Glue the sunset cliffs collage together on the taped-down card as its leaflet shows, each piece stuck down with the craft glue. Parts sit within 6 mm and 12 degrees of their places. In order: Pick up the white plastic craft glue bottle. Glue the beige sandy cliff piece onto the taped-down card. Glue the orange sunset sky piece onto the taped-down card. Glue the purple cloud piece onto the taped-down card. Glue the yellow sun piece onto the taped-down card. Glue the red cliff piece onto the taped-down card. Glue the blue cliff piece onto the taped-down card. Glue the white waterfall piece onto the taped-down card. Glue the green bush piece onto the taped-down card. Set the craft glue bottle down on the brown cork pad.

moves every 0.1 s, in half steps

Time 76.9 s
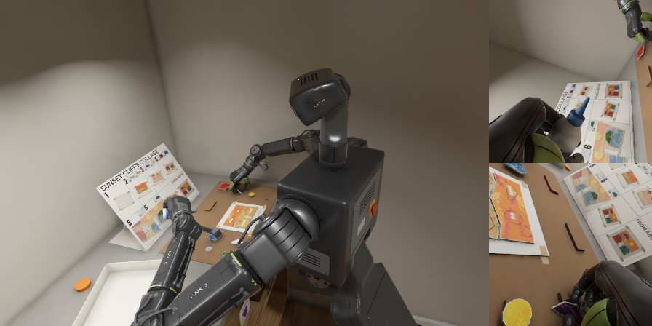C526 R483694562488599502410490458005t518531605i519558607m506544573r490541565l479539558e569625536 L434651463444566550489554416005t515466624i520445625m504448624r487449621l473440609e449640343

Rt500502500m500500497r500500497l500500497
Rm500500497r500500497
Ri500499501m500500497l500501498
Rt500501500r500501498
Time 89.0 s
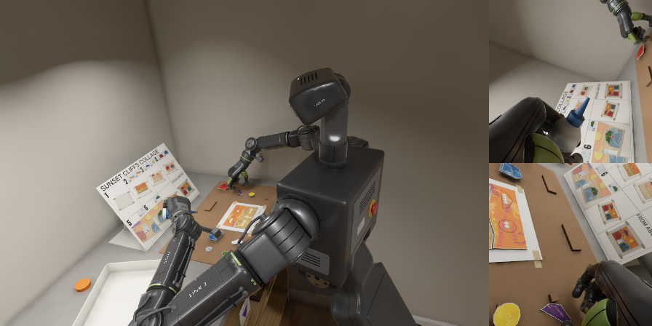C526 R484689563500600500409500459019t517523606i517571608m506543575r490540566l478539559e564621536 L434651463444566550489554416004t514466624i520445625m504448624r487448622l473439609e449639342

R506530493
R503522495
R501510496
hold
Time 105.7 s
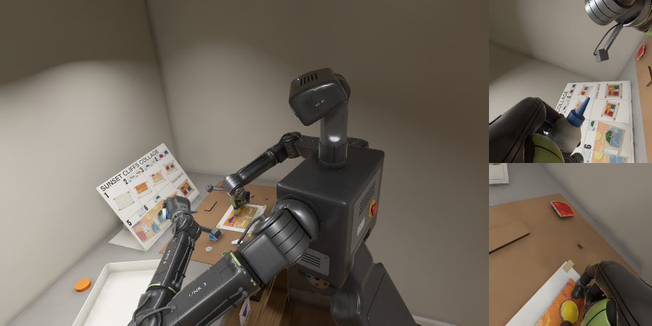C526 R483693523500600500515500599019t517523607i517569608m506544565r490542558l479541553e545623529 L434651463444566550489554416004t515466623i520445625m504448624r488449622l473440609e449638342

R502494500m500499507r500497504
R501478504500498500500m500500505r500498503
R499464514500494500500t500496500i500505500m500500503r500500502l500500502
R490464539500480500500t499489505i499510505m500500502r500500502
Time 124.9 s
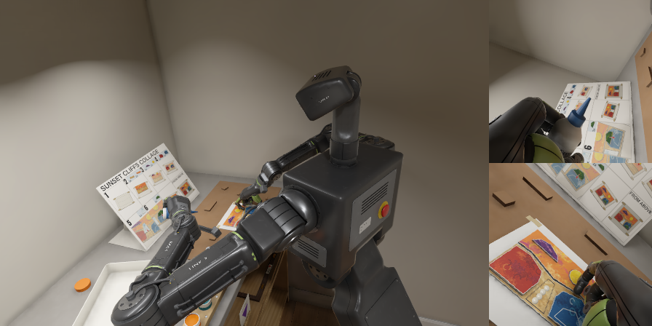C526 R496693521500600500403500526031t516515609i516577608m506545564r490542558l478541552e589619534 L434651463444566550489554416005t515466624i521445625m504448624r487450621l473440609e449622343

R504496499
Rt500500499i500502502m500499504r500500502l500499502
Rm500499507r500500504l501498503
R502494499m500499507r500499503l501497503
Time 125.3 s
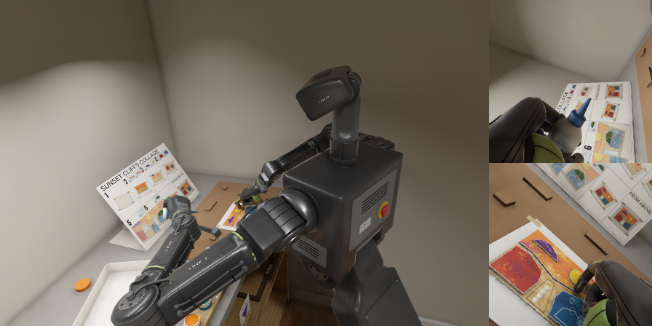C526 R496693521500600500403500526033t516514609i516580610m506544569r490541560l479539555e590619534 L434651463444566550489554416005t515466624i521445625m504448624r487450621l473440609e449622343

R501480496500498500500m500500505r500500502l501498503e500486502
R497466487500496500500i500499500m500500504r500499505l500500504e495476503
R490464458502490500500t500503499i500496499m500500501r500500504l500501503e482480500
R481472427502482500500t500501499i500499499m500500501r500499503l500501502e464490495
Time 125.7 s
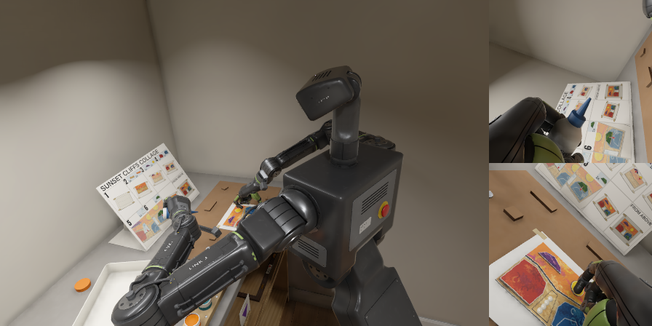C526 R495686514500600501402500520030t516515608i516578609m506543573r490541565l478539559e588616534 L434651463444566550489554416005t515466624i521445625m504448624r487450621l473440609e449622343

R473478411502476500500t500503500i500498500e451494492
R472488404500474498500t500504499i500497499m500500497r500500497l501501498e441500487
R471488402500474500500t500499500i500501500m500500501r500500501l501500500e440498485
R473488403502476500500t500501500i500500499m500500501r500500501e438496483
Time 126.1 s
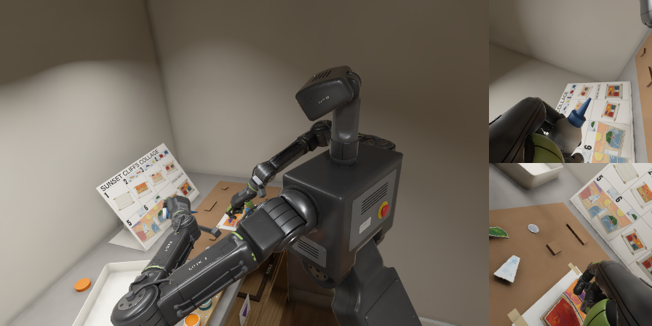C526 R488684494500600502400500501028t516517608i516577609m506543573r490540565l479539559e576615532 L433651463444566550489554416005t515466624i521445625m504448624r487450621l473440609e449622343

R474490407502476500500t500498500i500502499
R476490414500478500500t500499499l500500501
R482490432500482500500
R489494454500488500500
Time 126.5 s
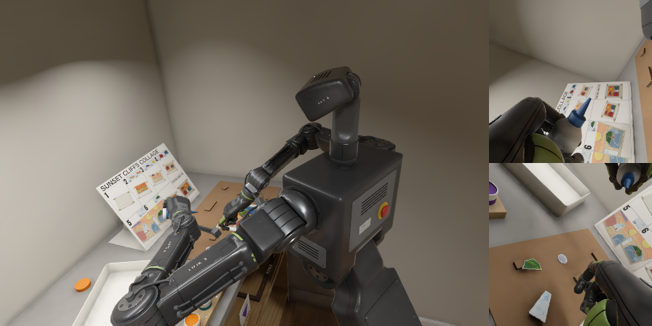C526 R483683478501600503401501487029t516516607i516578608m506543574r490540566l479539560e564615527 L434651463444566550489554416005t515466624i521445625m504448624r487450621l473440609e449622343

R495496478
hold
R504498501
hold
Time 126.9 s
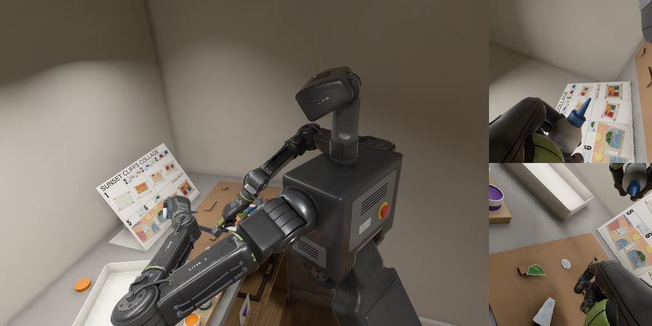C526 R482682476501600503401501485030t516516607i516578608m506543574r490540566l479539560e562615526 L434651463444566550489554416005t515466624i521445625m504448624r487450621l473440609e449622343

hold
hold
R504510493
R508524485498500501500
R509534482496500501500
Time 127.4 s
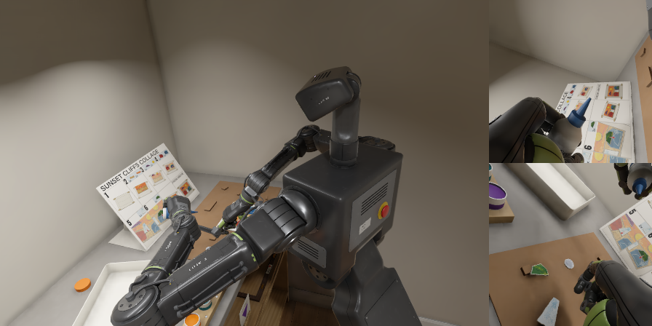C526 R482684475501600502401501485030t516516607i516578608m506543574r490540566l479539560e562617526 L434651463444566550489554416005t515466624i521445625m504448624r487450621l473440609e449622343

R508536484496500501500
R505532489e494522492
R503524495
R502512499
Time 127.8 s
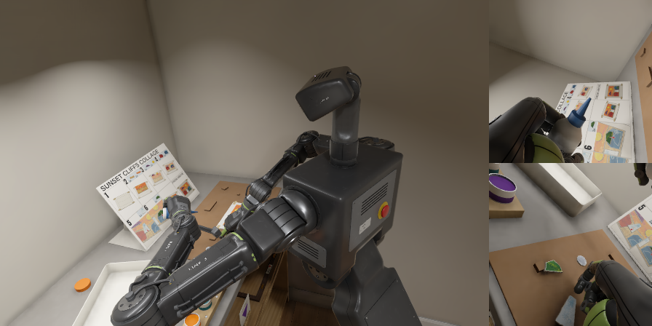C526 R483692472500600500401500485030t516516607i516578608m506543574r490540566l479539560e562622525 L434651463444566550489554416005t515466624i521445625m504448624r487450621l473440609e449622343

hold
hold
Rt501505500i501495500
Lt501493498r500501500
Ri501495500
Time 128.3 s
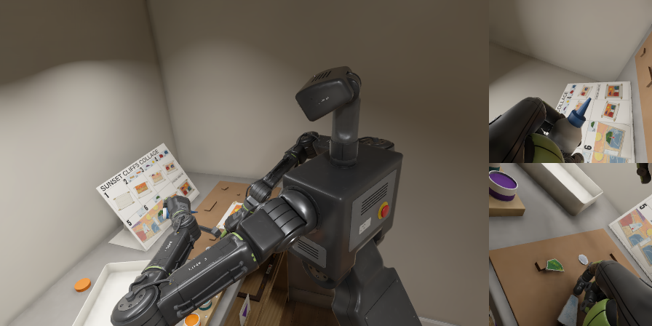C526 R483693472500600500401500485026t516518607i516575608m506543574r490540566l479539560e562623524 L434651463444566550489554416005t515466624i521445625m504448624r487450621l473440609e449622343

Rt500503500i500495500
Ri500495500
Ri500495500
Rt500500499i500498499l500500499
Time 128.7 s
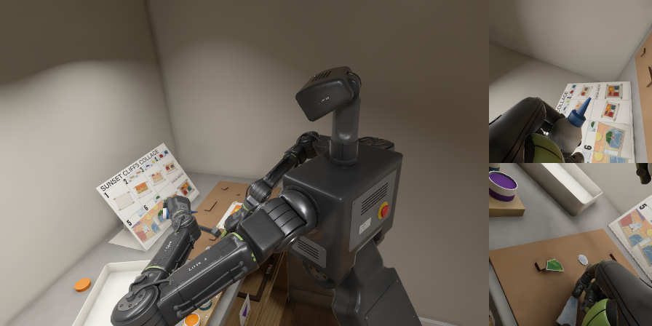C526 R483693472500600500401500485022t516520607i517570608m506543574r490540566l479539560e562623524 L434651463444566550489554416004t516466623i521445625m504448624r487450621l473440609e449622343

Rt500502498i501497498m500500497r500500497l500500497
Rl501500497
Rt500505499i501495499m500500497r500500497
Rt500504499m500500497r500500497l501501497
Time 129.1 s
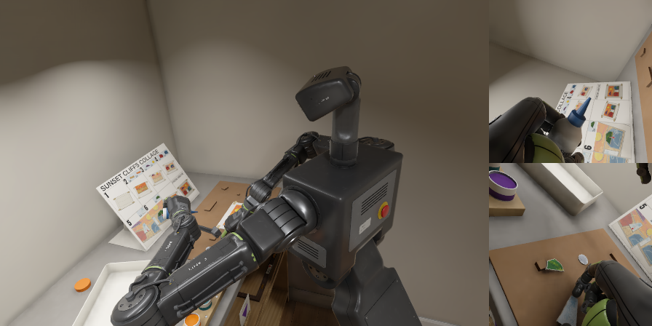C526 R483693472500600500401500485021t517521607i517571608m506544571r490540563l479539557e562623524 L434651463444566550489554416004t516466623i521445625m504448624r487450621l473440609e449622343

Rm500500497
Rm500500497r500500497l500500498
Rm500500497r500501497l500501498
R504492501
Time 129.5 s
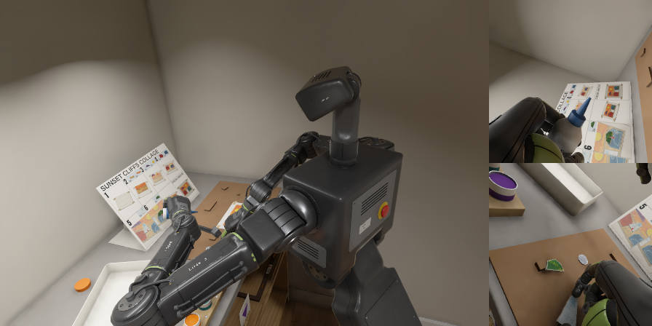C526 R483693472500600500401500485021t517521607i517571608m506544567r490540559l479540553e562623524 L434651463444566550489554416004t516466623i521445625m504448624r487450621l473440609e449622343

R503482503m500501498
R505470512500502500500
R508466525500506500500m500501499r500501499l500501499 Lt499494499i499504499r501502499l501502499
R514474543500516500500
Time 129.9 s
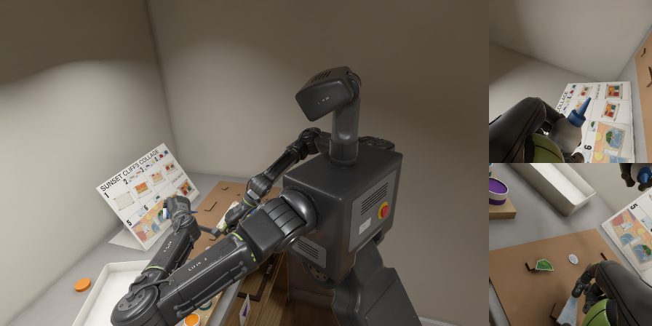C526 R484688475500600500401500487022t517521607i517571608m506545565r490541558l479541553e564619526 L434651463444566550489554416005t516466623i521445625m504448624r487450621l473440609e449622343

R518486560500526500500
R521494571500532500500e543496519
R522498576500534500500e541496516
R524500578500534500500 Lt499492498r500500499l501500500
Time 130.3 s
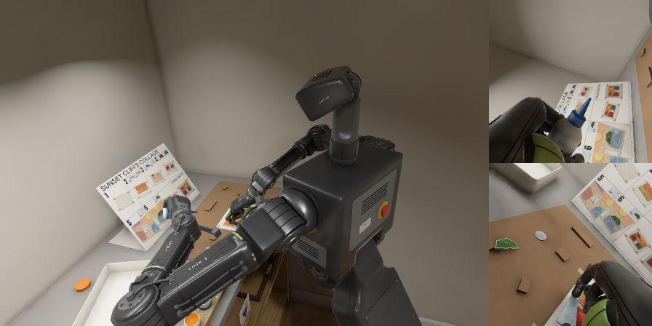C526 R488686491500600500401500512022t517521607i517571608m506545565r490542558l478542552e573618530 L434651463444566550489554416006t515467624i521445625m504448624r488450621l473441608e449622343

R522500576500534500500
R523504574500530500500
R520508569500526500500
R517512556502518500500 Lt501492498r500499500
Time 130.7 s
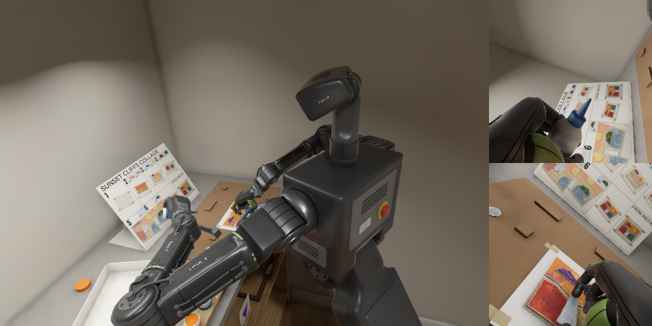C526 R492688507500600499406500533022t517521607i517571608m506545565r490542558l478542552e581620532 L434651463444566550489554416005t515467624i521445625m504448624r488449621l474440609e449622343

R513512538502510500500
R508508518
Re500492502
Ll500501500
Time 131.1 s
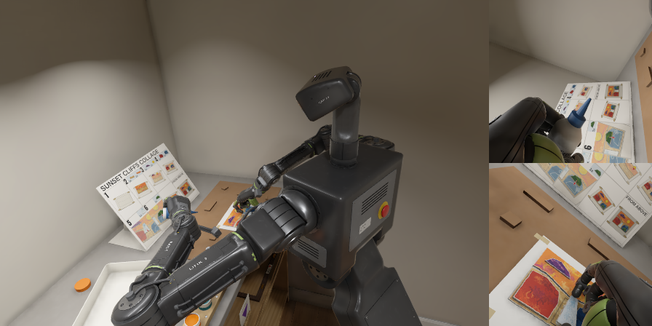C526 R493689510500600500407500536022t517521607i517571608m506545565r490542558l478542552e584620533 L434651463444566550489554416005t515467624i521445625m504448624r488448621l474440609e449622343

hold
hold
Ri500494497r499501500
R502502499500502500500
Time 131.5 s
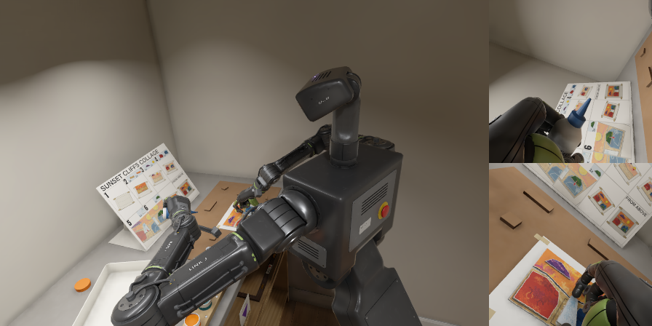C526 R493689510500600500407500536022t517521607i517571608m506545565r490542557l478542552e583620533 L434651463444566550489554416005t515467624i521445625m504448624r488448621l473439609e449622343

R502512499500504500500
R502518499
R504516499
R504508499
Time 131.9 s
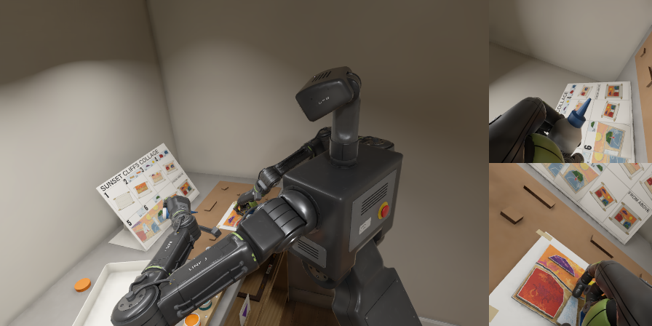C526 R493693510500600500407500538022t517521607i517571608m506545565r490542558l478542552e583622532 L434651463444566550489554416005t515467624i521445625m504448624r488448621l473439609e449622343

hold
R502498500t500502499i501497499
Rt499500500i500500501
R502496500t500498500i500502500
Rt499496500i499505500
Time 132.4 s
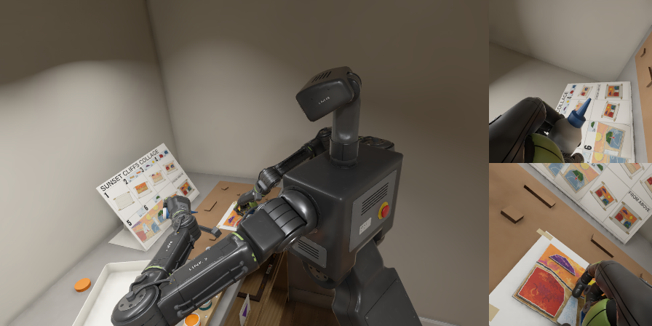C526 R493693510500600500407500538023t517521607i517571608m506545565r490542558l478542552e583622532 L434651463444566550489554416005t515467624i521445625m504448624r488448621l473439609e449622343

Rt499495500i499506499m500500501r500500501l500500501
Rm500499505r500498503
Rt500499500m500499507r500498504l501497503
R502488499r500500502l500499503 L509500506499502504500
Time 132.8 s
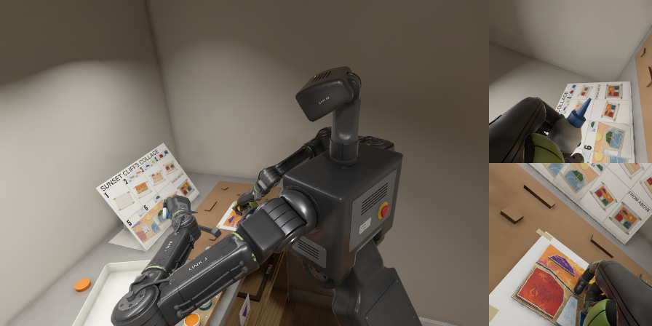C526 R493693510500600500407500538030t516516607i516577607m506544570r490541560l478541554e583622532 L434651463444566550489554416005t515467624i521445625m504448624r488448621l473439609e449622343

R502470500m500500504r500500502l500499502 L520504519496504507500
R494448507500496500500r500500502l500500502 L532510537491508512500
R483428518500488500500m500500502 L546516555487512517500
R470420530500480500500r500500502l501500502 L553520569486516521500
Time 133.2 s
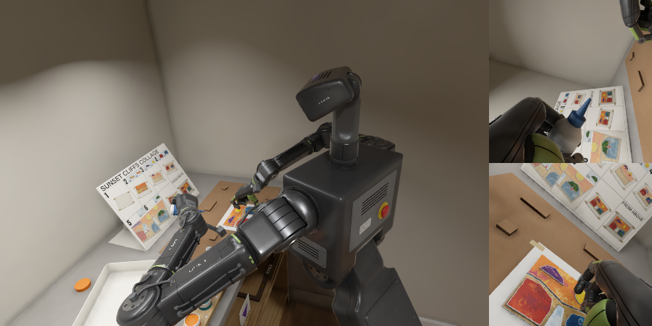C526 R491683512500600500406500534029t516516607i516577607m506544574r490541563l478540557e583616533 L440654470441564550480548414005t515467624i521445625m504448624r488448621l473439609e447631351

R457422541500472500500r500500502 L560522575486518523500
R448422545500468500500r500500502l500500502 L562522575486518523500
R445422546500466500500r500500502 L562524575486516523500e492536597
R447424547500466500500l500500501 L560524575485516525500e496528598
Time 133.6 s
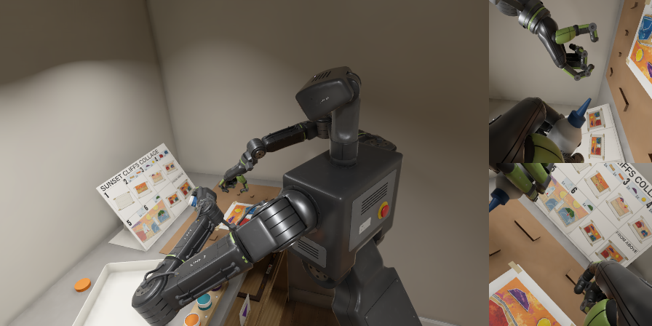C526 R482668520500600500401500515029t516516607i516577607m506544574r490541565l478540558e578606532 L450658485437559551463535414005t515467624i521445625m504448624r488448621l473439609e445642371

R447426547501466502500 L562522575484518525500
R450430545501468502500l501499501 L562522573484518523500
R452432544502468500500 L562522573486518523500
R460442535500472500500 L560524573486518523500
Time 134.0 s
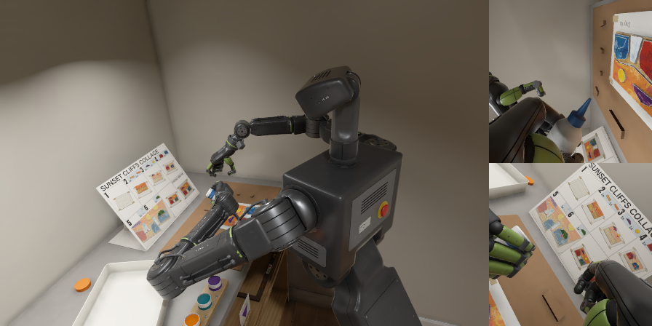C526 R470653530500600500401500490029t516516607i516577607m506544574r490541566l479539560e567604529 L463664502433553553447517417005t515466624i521445625m504448624r488448621l473439609e446646392

R471458524500480500500 L560524573486518521500
R484474515502488500500 L560524573486516521500
L558526572486516521500e529494592
L557530570487514519500i500503499l499501500e532490586
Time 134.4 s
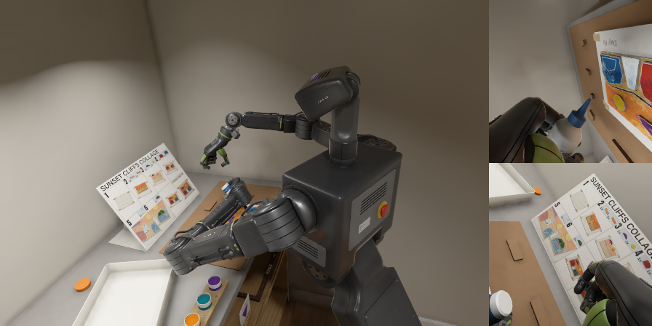C526 R464645535500600500403500476029t516516607i516577607m506544574r490541566l479539560e559603525 L477670520431546557435496424005t515466624i521445625m504448624r488448621l473439609e452647413

R504496499 L555530567490512516500
R502496499 L546526555493510513500
L532518537494508509500i500504499l500502499
L517510521497506503500
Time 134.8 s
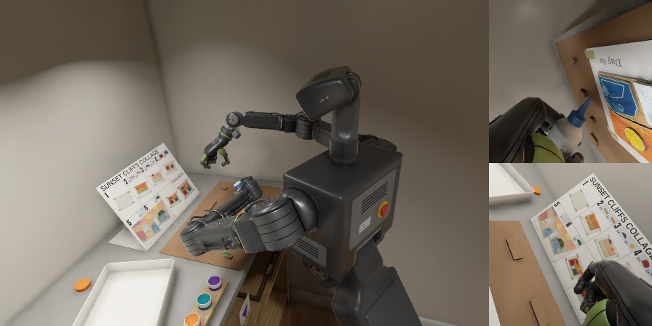C526 R464645535500600500403500477029t516516607i516577607m506544574r490541566l479539560e559603525 L487676533431542559431484430005t515466623i521445625m504448624r488448621l473440609e460646426

L509502506
hold
L501498496500500500500
hold
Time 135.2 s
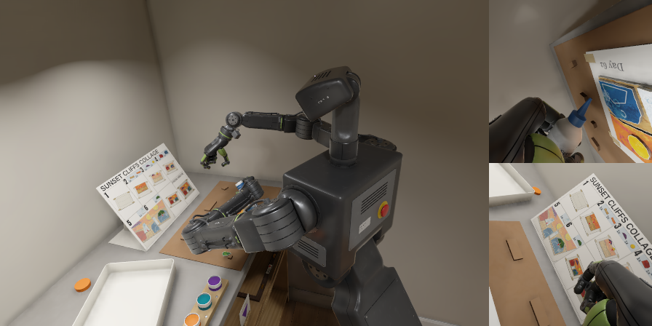C526 R464645535500600500403500477029t516516607i516577607m506544574r490541566l479539560e559603525 L488677534431542559430483431005t515466624i521444625m504448624r488448621l472440608e460646427

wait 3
L502496499
hold
hold
L500498498
R501498496 L500500500t500494498r500499500l501501500
L496510501
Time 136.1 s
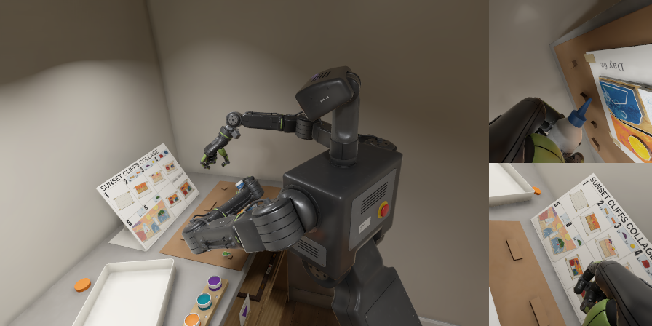C526 R464645535500600500403500477029t516516607i516577607m506544574r490541566l479539560e559603525 L488677534431542559430483431005t515466624i521444625m504448624r488448621l473440608e461646428

L494522500
L494526500
L496520499
L499510498
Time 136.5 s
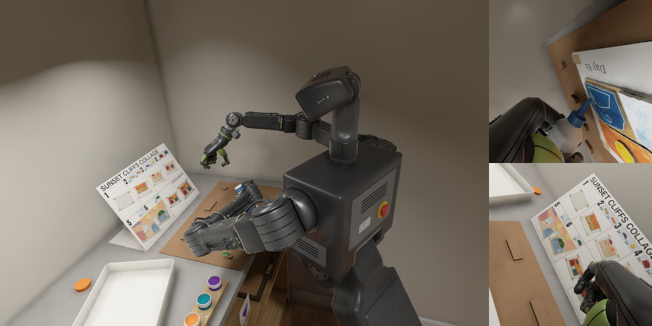C526 R464645535500600500403500477029t516516607i516577607m506544574r490541566l479539560e559603525 L487682535431542559430483431004t515466623i521445625m504448624r488447621l473440609e462649427

L501502496
L499498489
L496498483
L493498478
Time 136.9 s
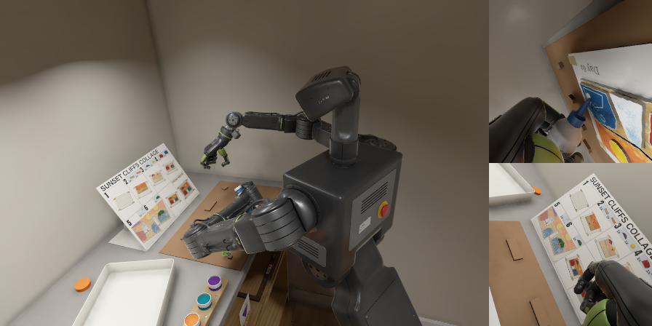C526 R464645535500600500403500477029t516516607i516577607m506544574r490541566l479539560e559603525 L486683533432542559430483431004t515466623i521445625m504448624r488447621l473439609e461649425

L493496480
L495490486t500497500i500502499m500499501r500499501l500501500
L499484496
L502478499
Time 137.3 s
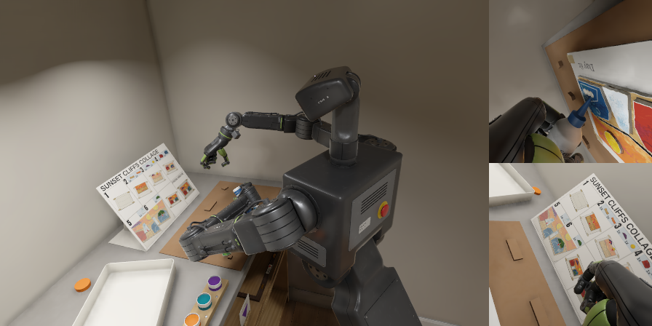C526 R464645535500600500403500477029t516516607i516577607m506544574r490541566l479539560e559603525 L485682530432542559430483431005t515467624i521445625m504447624r488447621l473439609e459649423

L502480499t500495499r500501500
hold
L500494498
Lt500495499
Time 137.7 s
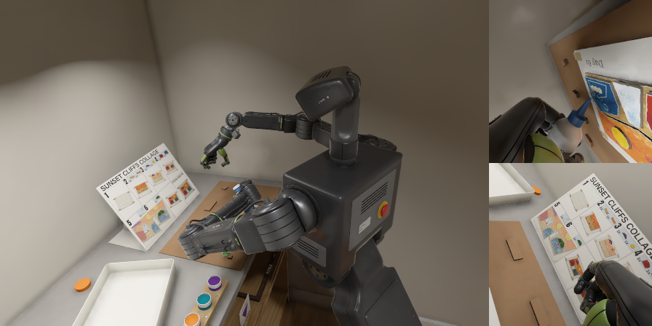C526 R464645535500600500403500477029t516516607i516577607m506544574r490541566l479539560e559603525 L485679530431542559430483431005t515467624i521445625m504447625r488447622l473439609e458648423

Lt500494498i499503499m500501499r500501500l501502499
L501494496t500493498i499504499
L495482488
L486466480500500498500i500505499r500501499l500501500
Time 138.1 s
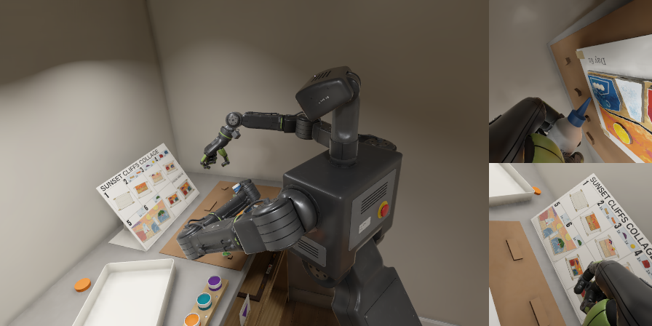C526 R464645535500600500403500477029t516516607i516577607m506544574r490541566l479539560e559603525 L485678530432542559430483431004t515466623i521445625m504448624r488448622l473440609e457647423

L472448464503498495500e465472468
L460440447505496487500e455468450
L448440436509492482500e454476429
L444444428512490476500e457482415
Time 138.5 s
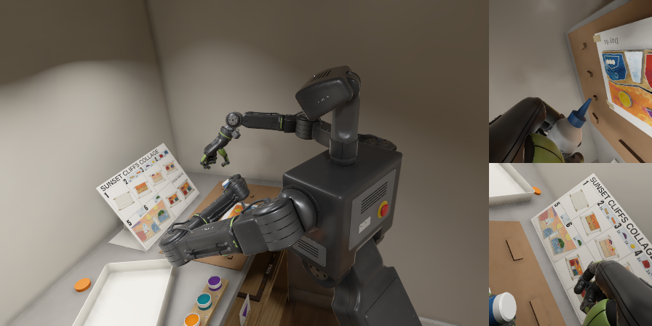C526 R464645535500600500403500477029t516516607i516577607m506544574r490541566l479539560e559603525 L475665518434547559431495427004t515466623i521445625m504448624r488449621l473439609e449641412

L444452426513488472500
R503498495t501506499i501495500 L444456426514488470500
R505502481500496500500 L444458428514488468500
R505510462498492500500i501495500 L444460428514488468500
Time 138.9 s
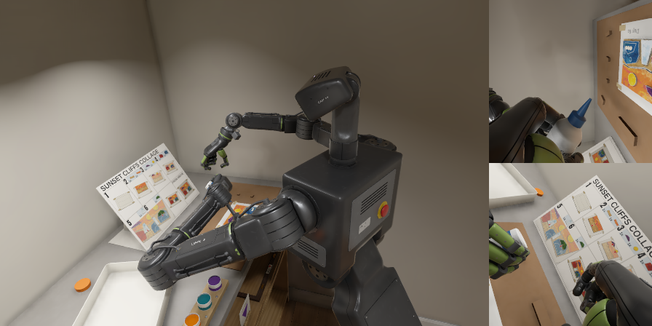C526 R464646532500600500403500474022t517521606i517573607m506544574r490541566l479539560e560604525 L462656502441555559439518422004t515466623i521445625m504448624r488449621l473439609e442638390

R505520437496488499500t500501500i500499500l500500499e500510502 L444462428514488470500
R506526419496484499500t500501500i500499500e500510502 L442462428514488470500
R506530409496480499500t500499500i500498500e496516499 L444460428514490470500
R507530405496480499500t500501500i500499500e493518496 L444460428514490470500
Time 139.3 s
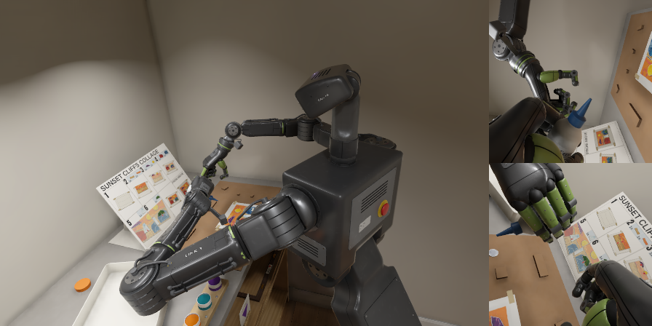C526 R465652515501600497407500462020t517522606i517571607m506544574r490541566l479539559e561606526 L449648486450562560452538421004t515466623i521445625m504448624r488449621l473439609e441630368

R508534403494478499500t500500501l500500501e489520493 L445464431514488470500
R507534405494478499500t500501500 L450464436513488472500
R508538409494480499500 L463470450509492480500
R508540409494478499500 L473478467505494487500
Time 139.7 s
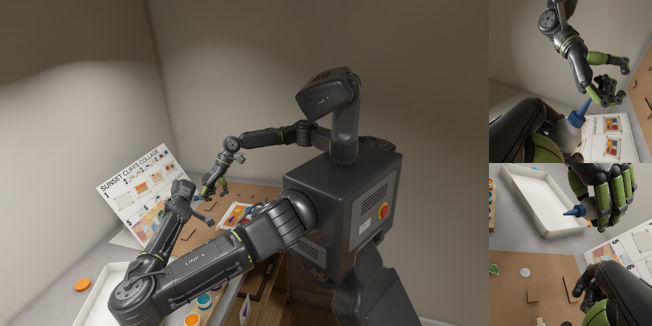C526 R466660494503600494414500448019t517523606i517571607m506544574r490541566l478539560e558610524 L439642474457566562467552421004t515466623i521445625m504448624r488449621l473439609e445621350

R507546413497478497500t500499500 L487490484504496493500
R505550415497478497500 L499496496
R507554415494478499500
R506556417494476499500e467538469
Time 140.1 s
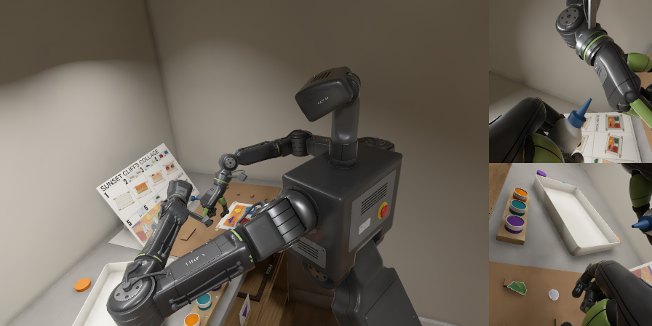C526 R466672475507599492425500434020t517522606i517571607m506544574r490541566l478539560e552618519 L438641472458566562469554422004t515466623i521445625m504448624r488449621l473439609e446620348

R506558425497478497500e469532468
R504556433497480497500
R504546450496484499500
R504530466498488500500
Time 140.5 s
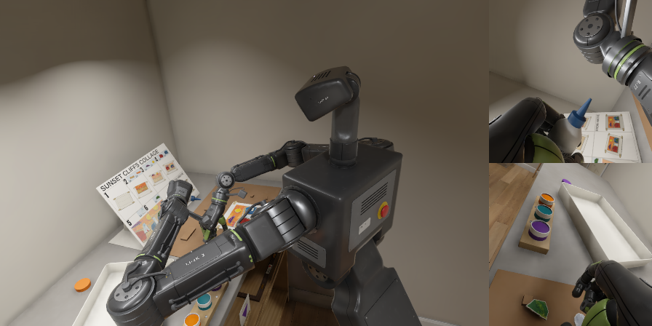C526 R467683463510599490434499424020t517522606i517571607m506544574r490541566l478539560e546626513 L438641472458566562469554422004t515466623i521445625m504448624r488449621l473439609e446620348

R504514484
hold
hold
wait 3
R504496501 L504498501
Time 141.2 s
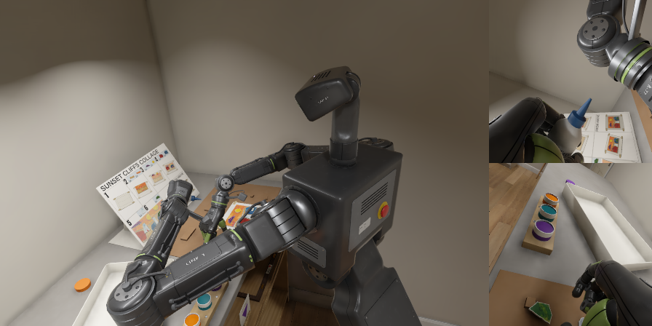C526 R467685461510599491436499424020t517522606i517571607m506544574r490541566l478539560e545627511 L438641472458566562469554422004t515466623i521445625m504448624r488449621l473439609e446620348

hold
hold
hold
R512510495
R521522489502500499500
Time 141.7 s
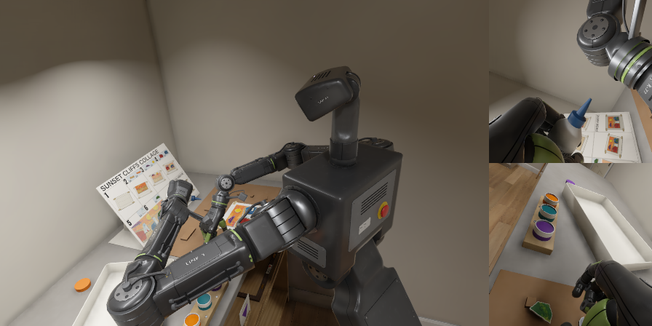C526 R468685461510599491436499424020t517522606i517571607m506544574r490541566l478539560e546628512 L438641473458566562469554422004t515466623i521445625m504448624r488449621l473439609e446620348

R526532486503500497500 L504498499
R524534485503500497500
R517530490502500499500
R510522494
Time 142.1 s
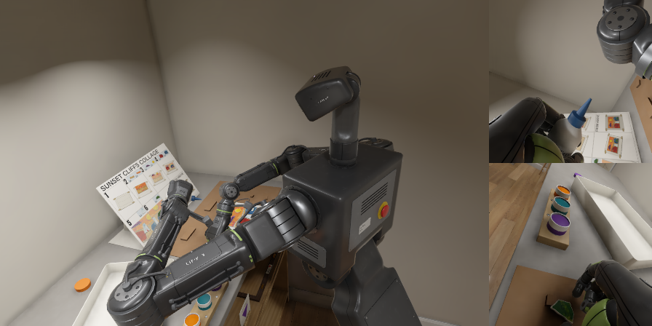C526 R472693459512599493436503424020t517522606i517571607m506544574r490541566l478539560e547630512 L438641473458566562469554422004t515466623i521445625m504448624r488449621l473439609e446620348

R507512498
hold
R502498500
Rt501505500i501495500
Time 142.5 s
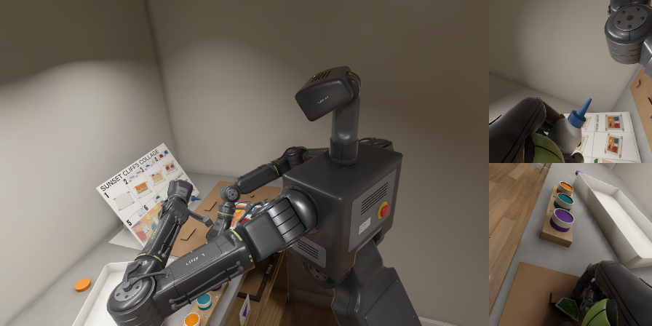C526 R472695458512599493436503424020t517522606i517571607m506544574r490541566l478539560e547632511 L438642473458566562469554422004t515466623i521445625m504448624r488449621l473439609e446620348

hold
Ri500495500
Rt500502500i500495500
Rt500502500i500495500
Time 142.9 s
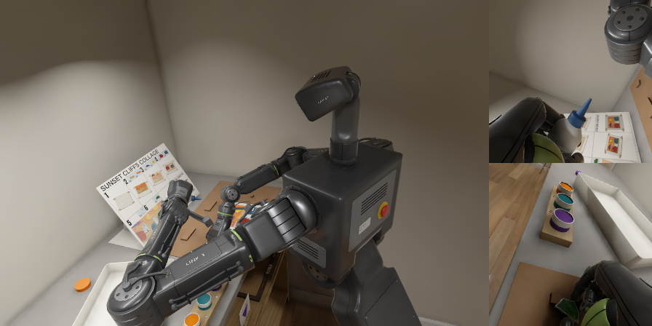C526 R472695458512599493436503424012t517527607i518564608m506544574r490541566l478539560e547632511 L438642473458566562469554422004t515466623i521445625m504448624r488449621l473439609e446620348

Rt500502500i501495500
Rt500503500i500495500
Rt500504500i500498500
Rt500501499i500498499l501500499
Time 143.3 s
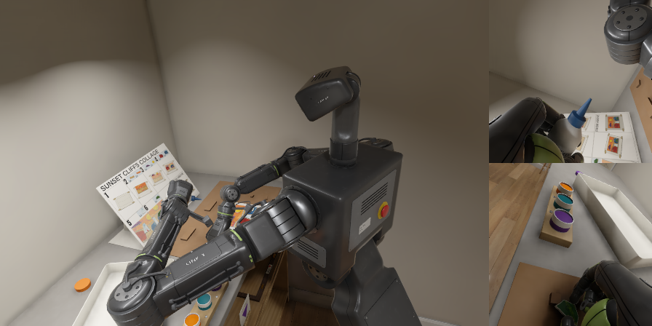C526 R472695458512599493436503424008t517529607i518561608m506544574r490541566l478539560e547632511 L438642473458566562469554422004t515466623i521445625m504448624r488449621l473439609e446620348

Rt500502498i501496497m500500497r500500497l501500497
hold
Rt501504499i501495498m500500497r500500497l501500497
Rt500503499m500500497r500500497l501501497
